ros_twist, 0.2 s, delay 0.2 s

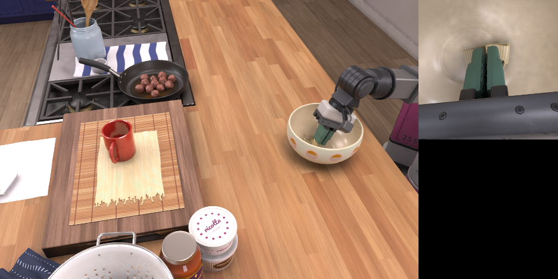R 589 -373 57, 38 -21 -90, 53 -75 40, 4. Camera 1426 -164 792, -60 -43 -67, -57 82 -2

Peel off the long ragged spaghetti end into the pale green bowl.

twist: {linear: {x: 0.000, y: 0.000, z: 0.000}, angular: {x: 0.00, y: 0.00, z: 0.00}}
gripper: {position: 0.041}
